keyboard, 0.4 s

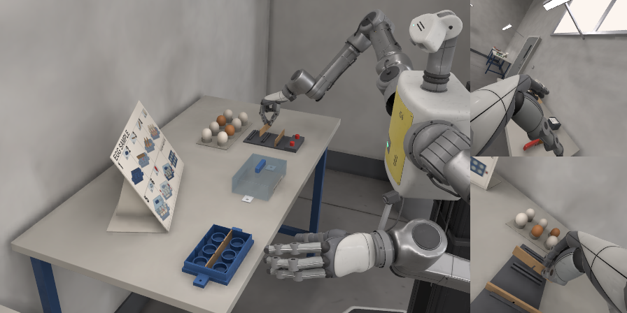R 147 862 1867, -8 100 3, -92 -8 39, 0, tips 17 43 134, 25 58 135, 6 56 135, -11 45 63. L 100 562 697, -85 26 45, 52 27 81, 104, tips 9 10 133, 25 -112 135, 7 -113 135, -11 -113 131. Base. Camera 936, 0 48 88, 100 -1 0

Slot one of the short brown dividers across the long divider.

R> a26 r65 s51 q6 middle 1 1 0 ring 0 1 -2
